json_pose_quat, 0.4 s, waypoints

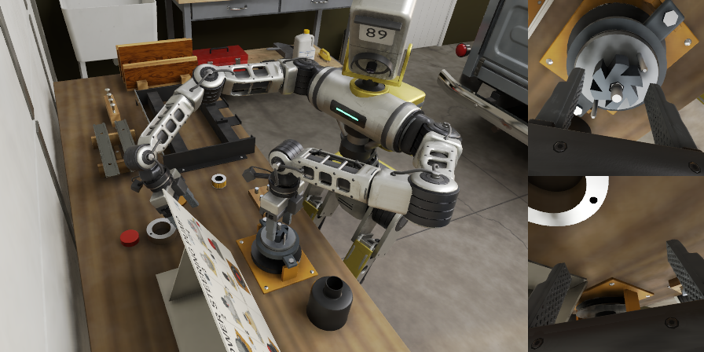R 516 -144 53, -36 37 -86, -71 -71 0, 92. L 399 72 115, 0 0 -100, -97 -23 0, 58. Base. Camera 913 547 828, -54 -57 -63, -76 65 6
{"right": {"position": [0.516, -0.144, 0.053], "rotation": [0.103, -0.890, 0.369, 0.247], "gripper": 0.092}, "left": {"position": [0.399, 0.072, 0.115], "rotation": [0.001, -0.786, 0.619, 0.001], "gripper": 0.058}, "base": [0.000, 0.000, 0.000]}

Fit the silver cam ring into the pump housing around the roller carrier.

{"right": {"position": [0.572, -0.168, 0.051], "rotation": [0.021, -0.923, 0.382, 0.047]}, "left": {"position": [0.401, 0.136, 0.165], "rotation": [0.002, -0.790, 0.614, 0.002]}, "base": [-0.001, 0.000, 0.000]}
